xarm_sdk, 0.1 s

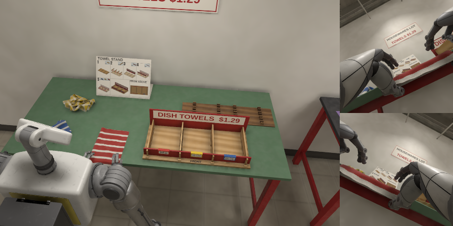R 469 -80 6, 88 22 -42, 43 1 90, 69, tips 12 8 134, 25 93 136, 7 93 135, -11 43 72. L 466 71 5, 89 -20 -42, -43 0 -90, 69, tips 12 -8 134, 25 -93 135, 7 -93 135, -11 -43 71. Base. Camera -454 -491 1363, 71 7 -70, 11 -99 1
right.set_servo_cartesian([469.4, -80.0, 6.2, 114.8, -5.1, 101.8])
right.set_gripper_position(564)
right.move_thumb(11.7, 8.3, 133.9)
right.move_index(25.3, 93.4, 135.5)
right.move_middle(6.8, 93.1, 135.3)
right.move_ring(-10.9, 43.3, 71.8)
left.set_servo_cartesian([466.1, 71.1, 5.1, -114.8, -4.9, -100.5])
left.set_gripper_position(563)
left.move_thumb(11.6, -8.2, 134.1)
left.move_index(25.5, -93.0, 135.3)
left.move_middle(6.7, -93.3, 135.2)
left.move_ring(-10.7, -43.2, 71.3)
base.move(0.0, 0.0, 0.0)

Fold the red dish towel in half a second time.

right.set_servo_cartesian([467.4, -79.5, 6.5, 114.8, -5.1, 101.8])
right.set_gripper_position(488)
right.move_thumb(12.6, 12.9, 133.9)
right.move_index(25.3, 88.8, 135.5)
right.move_middle(6.8, 88.5, 135.3)
right.move_ring(-11.1, 43.5, 71.8)
left.set_servo_cartesian([464.7, 70.8, 6.4, -114.8, -4.9, -100.5])
left.set_gripper_position(493)
left.move_thumb(12.6, -12.1, 134.1)
left.move_index(25.5, -88.6, 135.3)
left.move_middle(6.7, -88.7, 135.2)
left.move_ring(-10.7, -43.3, 71.8)
base.move(0.0, 0.1, 0.0)
